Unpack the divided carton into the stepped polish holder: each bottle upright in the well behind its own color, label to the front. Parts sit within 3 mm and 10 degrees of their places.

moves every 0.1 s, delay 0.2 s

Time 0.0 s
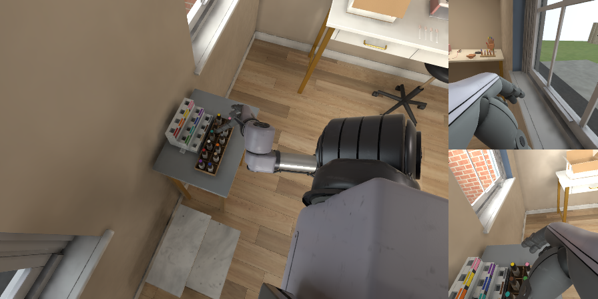C567 R507664354436572526551516584096t515488623i526605624m505606625r484606622l460602603e602634296 L382655175438577514533509594096t515512623i526395624m505394625r484394622l460398603e494652175

hold
B498498502
B494494507
B487488513
B481481520
B475475527
B470470533
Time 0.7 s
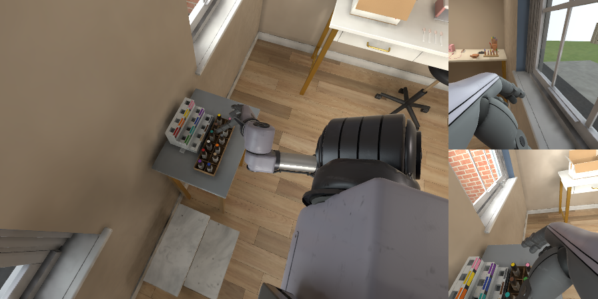C567 R503665351435572524549516586096t515488623i526605624m505606625r484606622l460602603e599635295 L383655170437577513530509595096t515512623i526395624m505394625r484394622l460398603e493652172

B465465538
B461461543
B457457547
B454453551
B452450553
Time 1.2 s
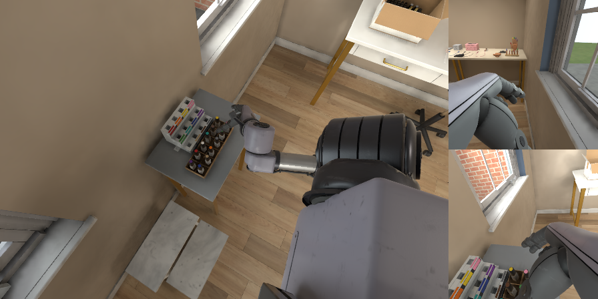C567 R508667350435572524549516586096t515488623i526605624m505606625r484606622l460602603e603637292 L388657169438577513531509595096t515512623i526395624m505394625r484394622l460398603e496654171

B451449554
B450448555
B451449555
B452450554
B454453551
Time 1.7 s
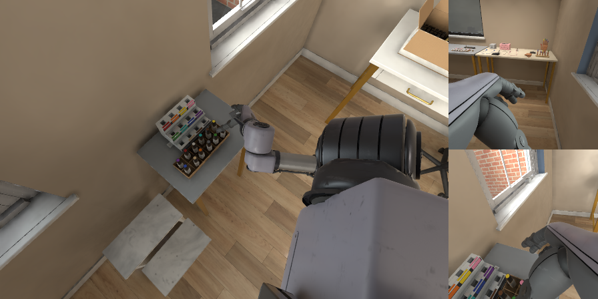C567 R503665353435572523548516586096t515488623i526605624m505606625r484606622l460602603e598635296 L386656170437577512529509595096t515512623i526395624m505394625r484394622l460398603e493652173

B456455549
B459458546
B462462541
B466466537
B472472531
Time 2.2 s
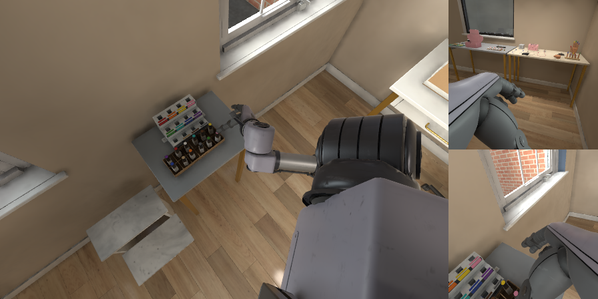C566 R505663352435572524549516586096t515488623i526605624m505606625r484606622l460602603e599633294 L385654170438577513531509595096t515512623i526395624m505394625r484394622l460398603e493651172

B478478524
B483484518
B490490511
hold
hold
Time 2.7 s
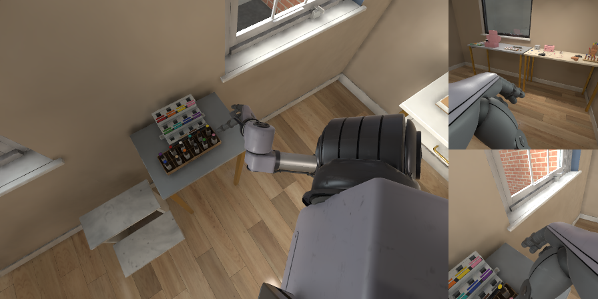C567 R508664351435572525550516585096t515488623i526605624m505606625r484606622l460602603e603634294 L386655170438577513531509595096t515512623i526395624m505394625r484394622l460398603e497652171

hold
hold
hold
hold
hold
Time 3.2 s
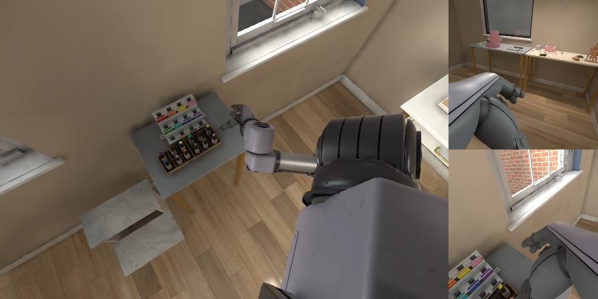C567 R508664351435572525550516585096t515488623i526605624m505606625r484606622l460602603e603634294 L385655170438577513532509594096t515512623i526395624m505394625r484394622l460398603e497652172

R500505500e500505500 L500505500e500505500
R500514500e500514500 L500514500e500514500
R500521500e500521500 L500522500e500521500
R500524500e500523499 L500524500e501522500
R500523500e500522498 L500523500e501521500
R500520500e500521501 L500520500e500521500
R500511500e501514503 L500511500e499515500
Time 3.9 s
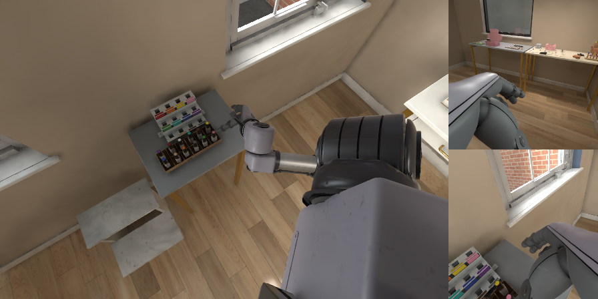C567 R504662350436572525551516585096t515488623i526605624m505606625r484606622l460602603e600632292 L382653170438577514532509594096t515512623i526395624m505394625r484394622l460398603e494649171

hold
hold
hold
hold
hold
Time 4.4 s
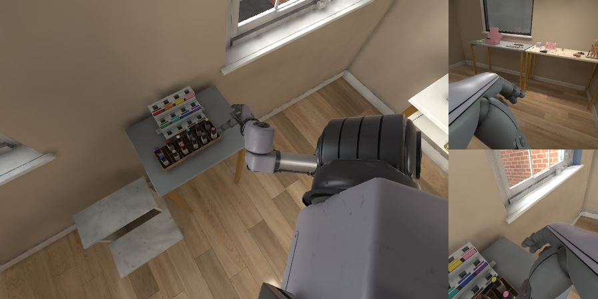C566 R501664353435572525550516585096t515488623i526605624m505606625r484606622l460602603e597634296 L378655173438577514532509594096t515512623i526395624m505394625r484394622l460398603e490652174

hold
Rr501492501l500499501
Rr503462496l504480506
Rr505437470l511449498
Rr504446450l512438471
Rr502472454l508458452
Rr500494474l503484461
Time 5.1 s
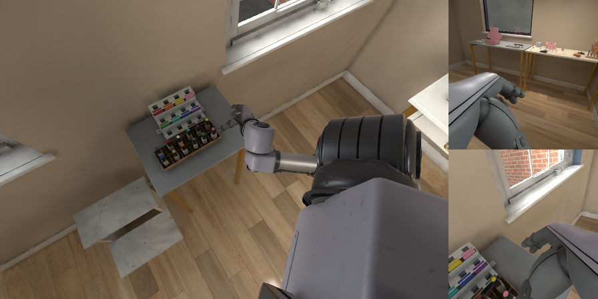C566 R501665353435572525551516585096t515488623i526605624m505606625r487568617l465580609e597635296 L378656173438577514532509594096t515512623i526395624m505394625r484394622l460398603e491652174

hold
Rr500500494l500500495
R496500500t500503501i500497501m500497500l500501497
R488499500t500507501i499493501m500493500
R480499501501495500500t500510501i499490501m500490500
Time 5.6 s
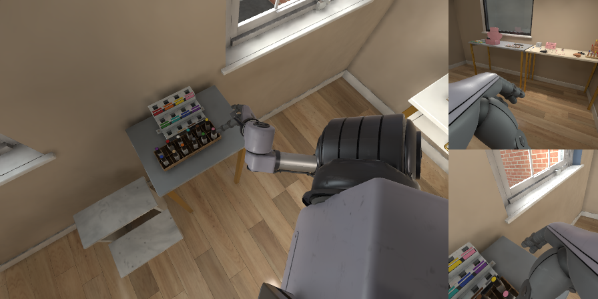C566 R501665353435572525551516585096t515488623i526605624m505606625r489539569l473537562e597635296 L378656173438577514532509594096t515512623i526395624m505394625r484394622l460398603e491652174

R474500502503487499500t500511501i499490500m500489500
R476502504506479498500t500510500i499490500m500489500
R479502504507472498500t500511500i499490500m500489500
R481502503507469497500t500511500i499489500m500489500
R479502503507468496500t500511500i499490500m500489500
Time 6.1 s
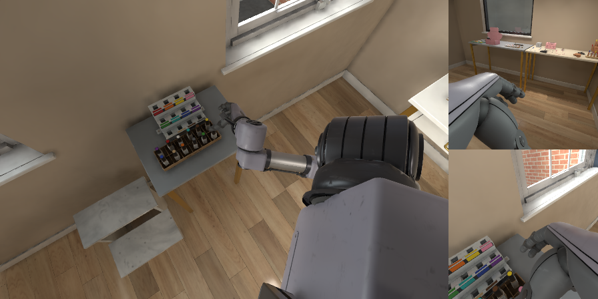C566 R491665354433572517535511593077t515501625i525592626m505593625r489540566l473538560e591638297 L378656173438577514532509594096t515512623i526395624m505394625r484394622l460398603e491652174

R479505502506475497500t500511500i499490500m500489500
R483507501503488498500t500510500i499489500m500489500
R489507499t500509500i499489500m500488500
R495504499t500509500i499494500m500495500
Rt500503500i500495500m500495500
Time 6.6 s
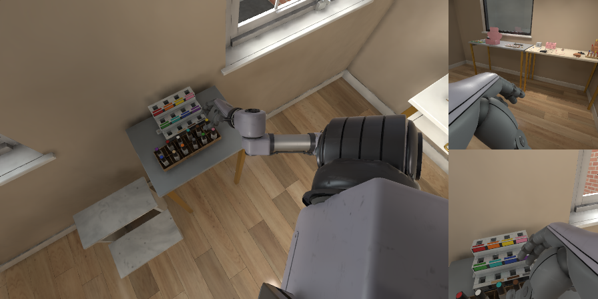C566 R481667354435575494491500600044t515517625i523576626m505576625r489540566l473538560e594631313 L379656173438577514532509594096t515512623i526395624m505394625r484394622l460398603e490652174

Rt500504500m500497500
Rt500502499i500497499m500498499l500500499
R502502500t500501500m500499500
R506506501t500503500i500498500m500499500
R510512501500503501500t500510498i500495499m500495499r500500498l500500499
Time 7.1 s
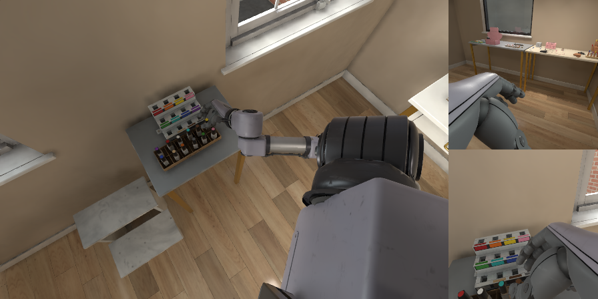C566 R479668354435576494491500600027t515525624i522567626m505567625r489540566l473538560e592633311 L378656173438577514532509594096t515512623i526395624m505394625r484394622l460398603e490652174

R514519501500510501500t500501500i500501500m500499500r500501500l500500501
R514521499499518502500t500499500i500502500m500501500r500500501l500500501
R511517498500525502500r500500501
R508513498501529502500
R506512498501530503500
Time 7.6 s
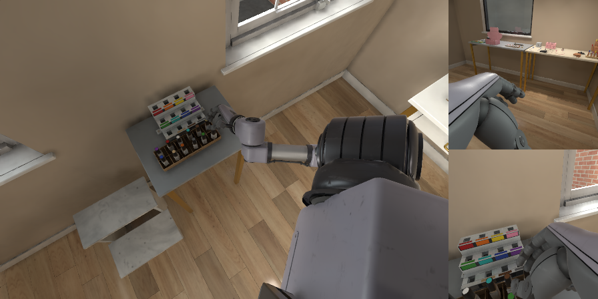C566 R485675355433574503505500600022t515529624i522566625m505566625r489540566l473538560e593636302 L378656173438577514532509594096t515512623i526395624m505394625r484394622l460398603e490652174

R507514498501530503500
R508517499501529502500
R507518500501522501500
R505517501
R504512502500502500500
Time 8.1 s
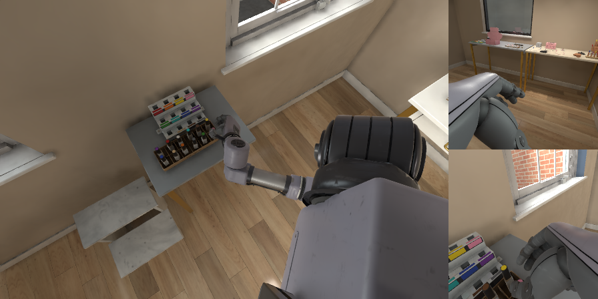C566 R490683355442571539555500583025t515527624i522567625m505567625r489540566l473538560e576648279 L378656173438577514532509594096t515512623i526395624m505394625r484394622l460398603e491652174

hold
hold
hold
hold
R494510504
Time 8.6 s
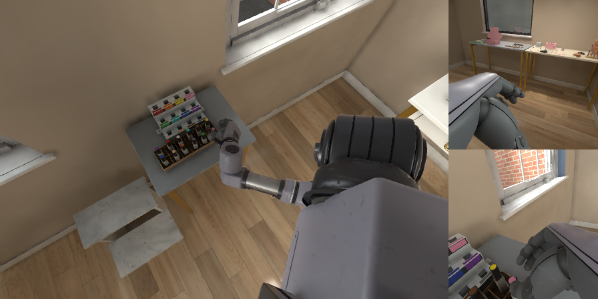C566 R491688356445571544563500578025t515527624i522567625m505567625r489540566l473538560e573649278 L378656173438577514532509594096t515512623i526395624m505394625r484394622l460398603e490652174

R488520507t500506499i500498500m500497500r500500499l500500499
R488518507500501500500t500501500i500499500m500499500r500499500
R494511504t500504500i500499500m500499500r500500499
R498506501t501510497i500495498m500495498r500500498l500500498
R500502500t500501500i500499500m500499500r500501500l500500501
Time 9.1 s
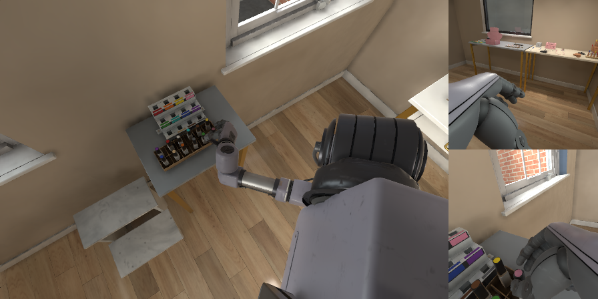C566 R488693358445571545563500577020t515530624i522566625m505565625r489540566l473538559e569650280 L378656173438577514532509594096t515512623i526395624m505394625r484394622l460398603e491652174

Rt500497501r500500501l500500501
Rt499493502m500502501
hold
Rt500501500i500499500m500499500
Rt500506500i500496500m500495500
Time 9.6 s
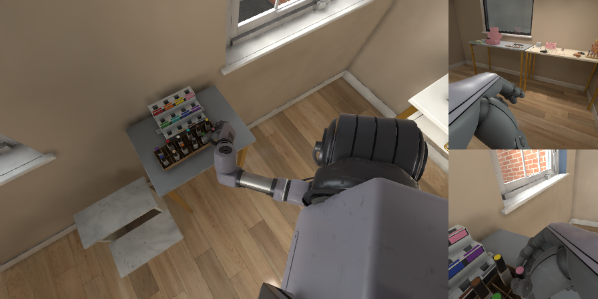C566 R487695359445571545563500577019t515530624i522565625m505564625r489540566l473538560e568651280 L378656173438577514532509594096t515512623i526395624m505394625r484394622l460398603e490652174

R500501500
Rt500505500i500496500m500495500
Rt500500499i500496500m500499500
Ri500496500m500501500
Rt500503499i500500499m500499499
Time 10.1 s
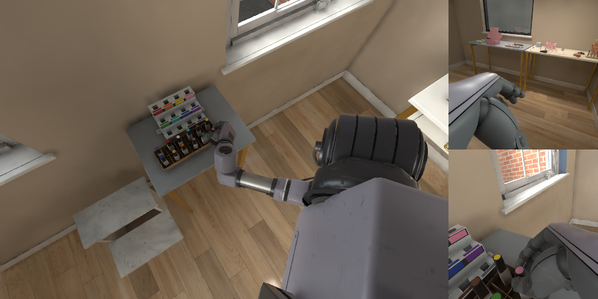C566 R487695359445571545563500577013t515533625i522561625m505561626r489540566l473538560e568651280 L378656173438577514532509594096t515512623i526395624m505394625r484394622l460398603e490652174

Rt501512497i500497499m500495498r500500499l500500499
R500499500t502521494i499493497m500491496r500500497l500500497
R500491500t502524491i499489496m500488495
R500481500t502522492r500500497
R499466501500501500500t502521492r500500497l500500498
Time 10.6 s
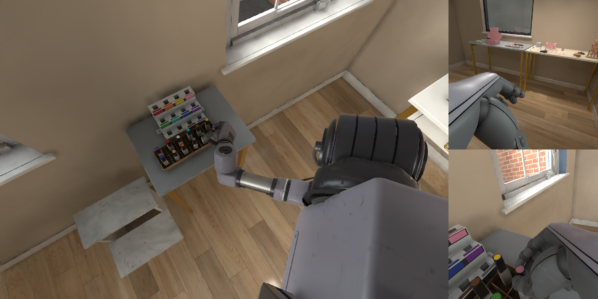C566 R487695359446571545563500577010t515536624i522560625m505561625r489540564l473538558e568651280 L378656173438577514532509594096t515512623i526395624m505394625r484394622l460398603e490652174

R497453504500503499500l500500498
R489451514500506499500r500500497l500500498
R481458525501509499500r500501497l500500498
R473467537501510499500
R467476545501510499500r500501498l500501498
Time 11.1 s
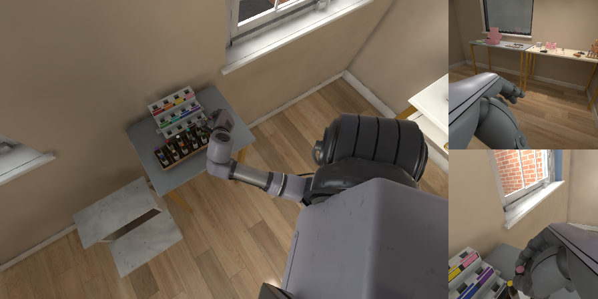C566 R484675362449571548568500573009t515536624i522560625m505560625r489540560l473538555e565651283 L378656173438577514532509594096t515512623i526395624m505394625r484394622l460398603e490652174

R465482549501511499500
R465484549501511498500t503521492r500501498l500501498 L500500500
R466487547500510498500
R468490544500508499500
R475498535500505500500r500501499l500501499
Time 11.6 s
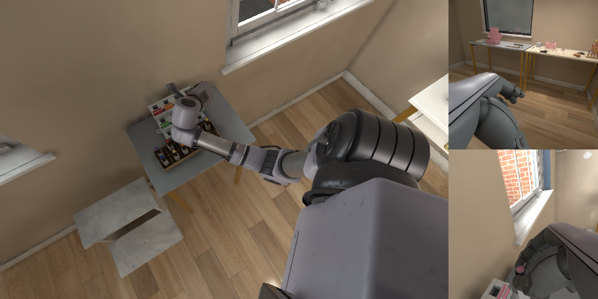C566 R468663387461572557581497559009t515536624i522560625m505560625r488542557l473539552e537650303 L378656173438577514532509594096t515512623i526395624m505394625r484394622l460398603e491652174

R483507524500503500500
R492515511
R497516503
R500511499
hold
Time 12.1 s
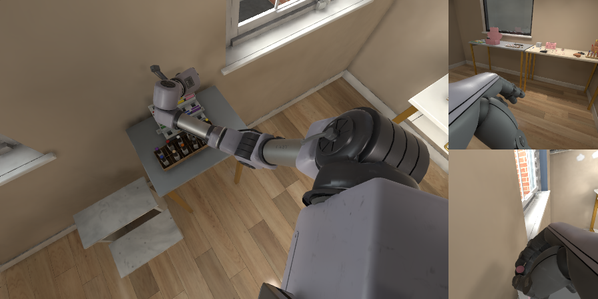C566 R458665401465572560585497553009t515536624i522560625m505560625r488543556l472540551e519642313 L378656173438577514532509594096t515512623i526395624m505394625r484394622l460398603e491652174

hold
hold
R500501500
R499502501499500498500
R499504501498500498500
R499505500
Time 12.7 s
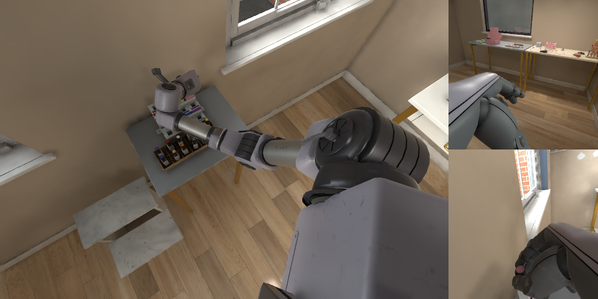C566 R458667401465572560585496553009t515536624i522560625m505560625r488543556l472540551e519643313 L378656173438577514532509594096t515512623i526395624m505394625r484394622l460398603e491652174

R500506500
R500506500
R500505500
R500505500
R500506500
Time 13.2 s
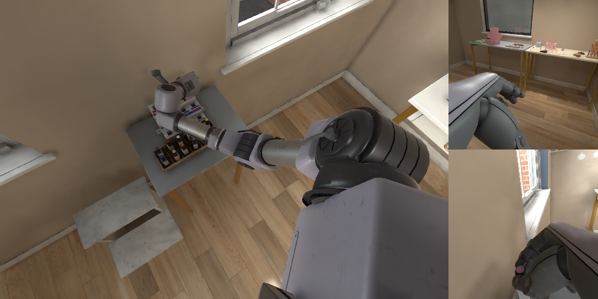C566 R458670401467574559585496553009t515536624i522560625m505560625r488543556l472540551e518642313 L378656173438577514532509594096t515512623i526395624m505394625r484394622l460398603e491652174

R500506500
R500505500
R500504500
hold
hold
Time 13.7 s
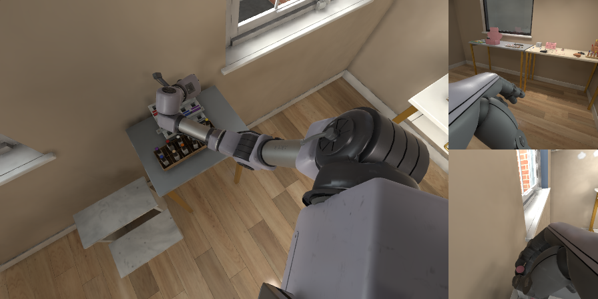C566 R458673401467574559585496553009t515536624i522560625m505560625r488543556l472540551e518642312 L378656173438577514532509594096t515512623i526395624m505394625r484394622l460398603e491652174

Rt502519493m500489495
R501502500t501508498i500495499m500495498
Rt500499500i500501500m500501500
hold
Ri500501500m500501500
R500500500t500500499i500501500m500501500
R500490500t500499500i500502500m500502500
R500480500500498499500t500494500i501506500m500506500r500499502l500499501
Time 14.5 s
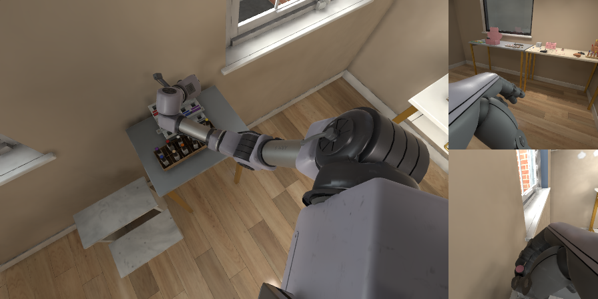C566 R458674401467574559585496553013t516533624i522561625m505561625r488543556l472540551e518642312 L378656173438577514532509594096t515512623i526395624m505394625r484394622l460398603e491652174

R500470502497491498500t500493500r500499505l500499504
R501466502494484497500t500495500i500503500m500503500r500498507l501498505
R502469503493476496500r500498507l500498505
R502476502492470494500r500499505l500499505
R502481501493468493500r500500503
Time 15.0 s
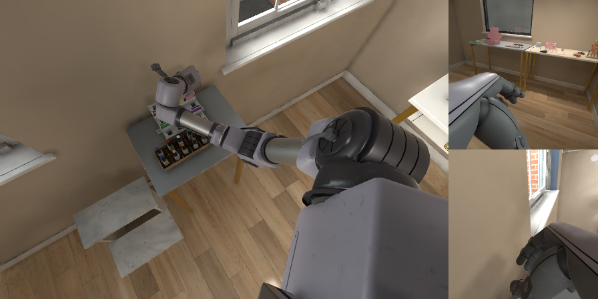C566 R458662401462577551577497563025t515527624i522567625m505567625r488541560l473538554e523642315 L378656173438577514532509594096t515512623i526395624m505394625r484394622l460398603e491652174

R501482499494468492500r500500502
R501484495494468491500
R501488492495468491500
R501494489497467491500
R502501487498468491500
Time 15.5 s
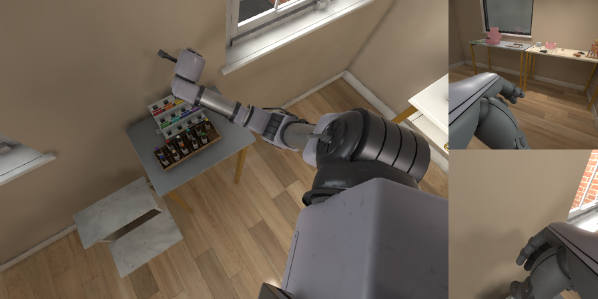C566 R458652399454587515530499595025t515527624i522567625m505567625r489540566l473537559e541638329 L378656173438577514532509594096t515512623i526395624m505394625r484394622l460398603e490652174

R502506487499468491500
R501508488500467491500
R501510488501467491500
R501510487503467491500
R501510487504467492500
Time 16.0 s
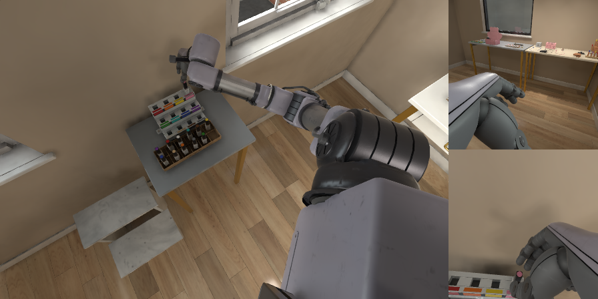C566 R460653392469595489471502596025t515527624i522567625m505567625r489540566l473537559e555628340 L379656173438577514532509594096t515512623i526395624m505394625r484394622l460398603e491652174

R501510487505468493500
R501510486506468494500
R502510486507467494500
R502510486508467495500
R501510485509467497500
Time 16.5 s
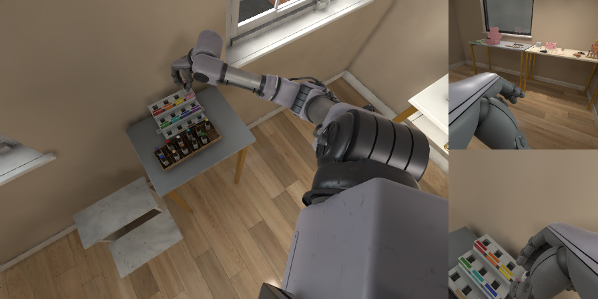C566 R461658384492599485422503563025t515527624i522567625m505567625r489540566l473537559e558624343 L378656173438577514532509594096t515512623i526395624m505394625r484394622l460398603e491652174

R502510484509467498500
R503510485509467499500
R503510485509468500500
R503510485509468501500
R504510485509468503500
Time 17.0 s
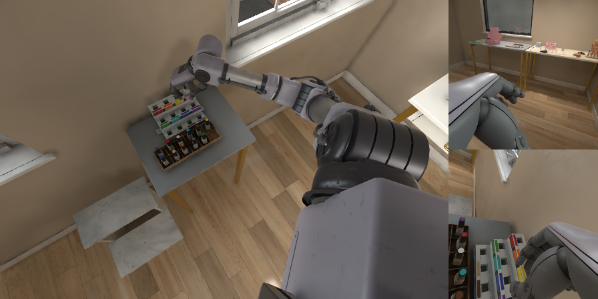C566 R462664377502600501400502506025t515527624i522567625m505567625r489540566l473537559e559624344 L378656173438577514532509594096t515512623i526395624m505394625r484394622l460398603e491652174

R504510485509467504500
R504510486509468505500
R504510486508468506500
R505510486507468507500
R505510487507468508500
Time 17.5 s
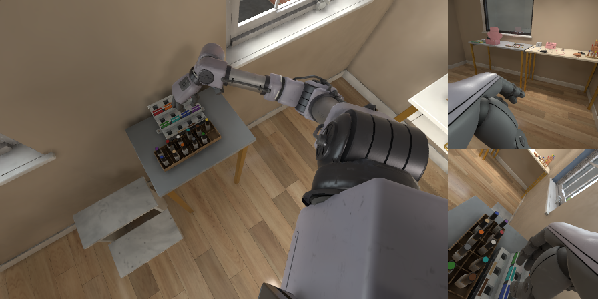C566 R464669369491598517414501449025t515527624i522567625m505567625r489540566l473537559e562623344 L378656173438577514532509594096t515512623i526395624m505394625r484394622l460398603e491652174

R505511487506468508500
R505511487505467509500
R505510488504468510500
R505510489503468510500
R504511489501468510500
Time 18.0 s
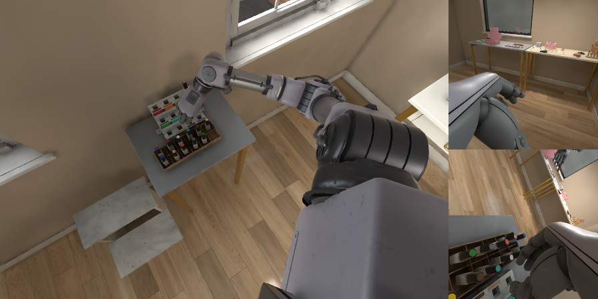C566 R465675361466593516458500409025t515527624i522567625m505567625r489540566l473537559e562623344 L378656173438577514532509594096t515512623i526395624m505394625r484394622l460398603e491652174

R504513487500468510500
R504516484500470510500
R504519482499474508500
R503518484499484505500
R502515488
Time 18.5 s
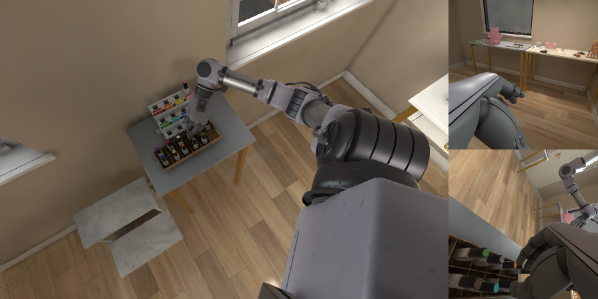C566 R467681354445583492515500401025t515527624i522567625m505567625r489540566l473537559e555628340 L378656173438577514532509594096t515512623i526395624m505394625r484394622l460398603e491652174

R502509494
hold
hold
hold
hold
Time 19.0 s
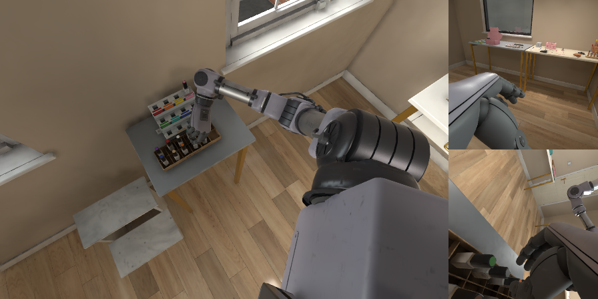C566 R468687348443581483528500404025t515527624i522567625m505567625r489540566l473537559e552632336 L378656173438577514532509594096t515512623i526395624m505394625r484394622l460398603e491652174

R501511500
R501520500t500506499i500497500m500497499r500500499
R500519499t500501500i500499500m500499500r500500501
R500512501t500504499i500498499m500498499r500500501
R500506501t501510497i500495498m500495498r500500498l500500498
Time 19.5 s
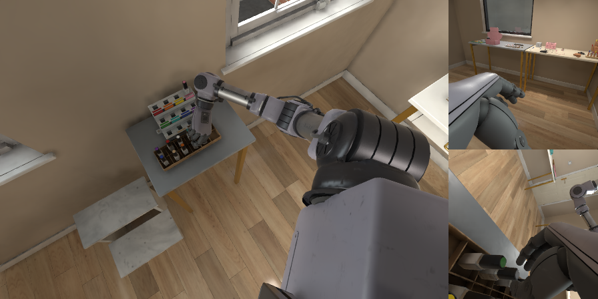C566 R468692348444581483528500404021t515529624i522565625m505565625r489540565l473537559e550634335 L378656173438577514532509594096t515512623i526395624m505394625r484394622l460398603e491652174

Rt500501500i500499500m500499500r500500499l500500501
Rt500505499i500498500m500498500r500500498l500500499
Rt500505499i500497500m500498500r500500497l500500498
Rt501509498i500495499m500496499
Rt501514495i499492498m500493497r500500497l500500498
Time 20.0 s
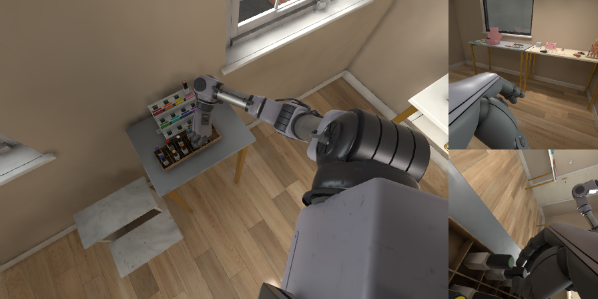C566 R468695348444581483528500404013t516534623i522563624m505563624r489540565l473537559e548635333 L378656173438577514532509594096t515512623i526395624m505394625r484394622l460398603e491652174

R500501501t501515494i499491497m500492497r500500497l500500498
Rt501516494i499490497m500491497l500500498
Rr500501497l500500498
Ri499490497r500501497l500501498
Rl500501498
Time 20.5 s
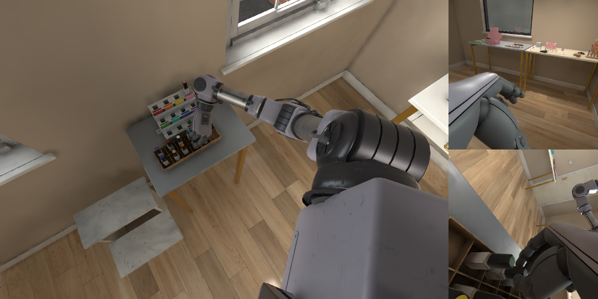C566 R468695348444581483528500404009t515537622i522561624m505561624r489540560l473538555e548635333 L378656173438577514532509594096t515512623i526395624m505394625r484394622l460398603e491652174

hold
R500499500t502517494r500501499l500501498
R500491500
R500481500500501500500
R501472500500509500500
R501468500500518500500
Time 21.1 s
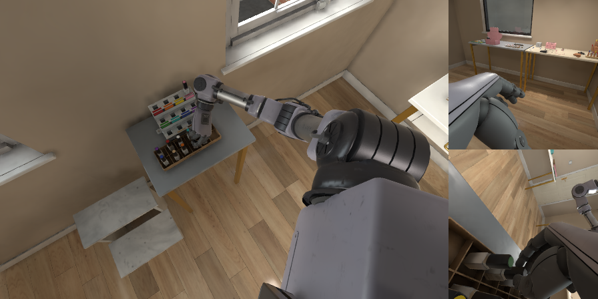C566 R468693348444581483528500404009t515537623i522561625m505561624r488542557l473539552e549634334 L378656173438577514532509594096t515512623i526395624m505394625r484394622l460398603e491652174

R501471500500526500500
R500477501499531501500
R500483502499534502500
R500486505499535502500
R500488507499535501500
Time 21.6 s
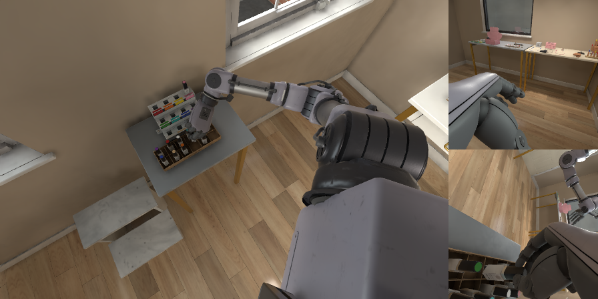C566 R468679349442581504493501400009t515537623i522561625m505561624r488542556l472539551e568623342 L378656173438577514532509594096t515512623i526395624m505394625r484394622l460398603e491652174

R499490509499534501500
R498492510500533502500
R498494512500535502500
R498496513500534502500
R497498515500535501500
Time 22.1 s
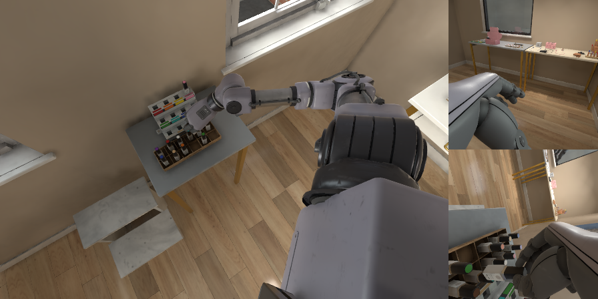C566 R469673355455581537436499423009t515537623i522561625m505561624r488542556l472539551e582617340 L378656173438577514532509594096t515512623i526395624m505394625r484394622l460398603e491652174

R497500516500535501500
R498501516500535501500
R498501516500535500500
R497502516499535500500
R497502516499535500500
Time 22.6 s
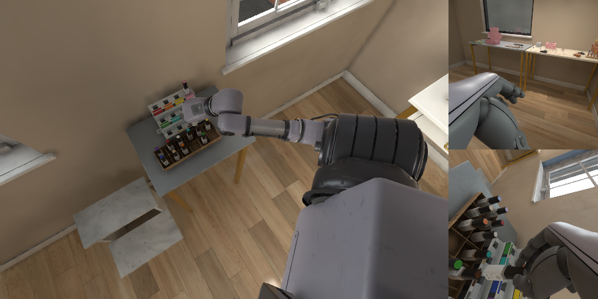C566 R469672363483582555403497475009t515537623i522561625m505561624r488542556l472539551e577637320 L379656173438577514532509594096t515512623i526395624m505394625r484394622l460398603e491652174

R498503517500535499500
R498503517500534499500
R497504516499534499500
R498506517499534499500
R498509518499534499500
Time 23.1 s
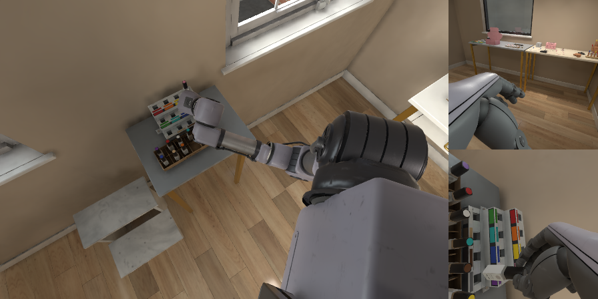C566 R469674372519583552407497537009t515537623i522561625m505561624r488542556l472539551e554649305 L378656173438577514532509594096t515512623i526395624m505394625r484394622l460398603e491652174

R498517519499530499500
R498525517499523499500
R500525510500513499500
R501520503
R500511500
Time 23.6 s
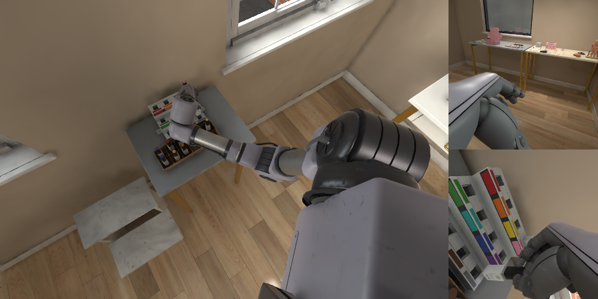C566 R469681381543584533440500580009t515537623i522561625m505561624r488542556l472539551e533649305 L378656173438577514532509594096t515512623i526395624m505394625r484394622l460398603e491652174

hold
hold
hold
R500501499
R500503499502498499500
